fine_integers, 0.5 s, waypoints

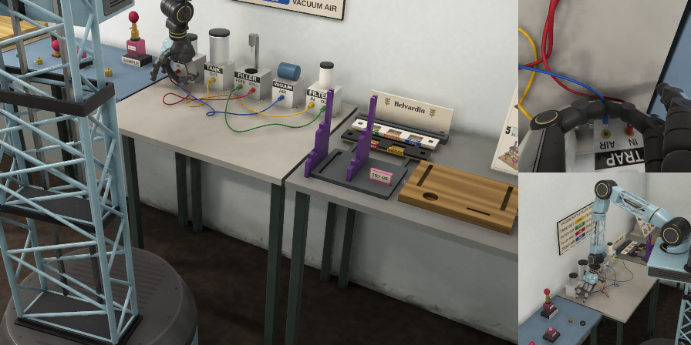R 608 -26 30, 18 10 -98, 21 97 14, 0, tips 0 -11 158, 30 93 177, 0 9 163, -30 92 177. Camera -1152 -865 830, 82 25 -52, 31 -95 3
60841,-2562,3035,3296,29454,1758,0,0,-1094,15826,3034,9291,17718,0,854,16260,-3034,9187,17699

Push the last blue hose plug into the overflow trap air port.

62008,-2853,3604,3297,29407,1765,41,0,-268,15306,3034,9432,17624,0,-752,15148,-3034,9387,17689
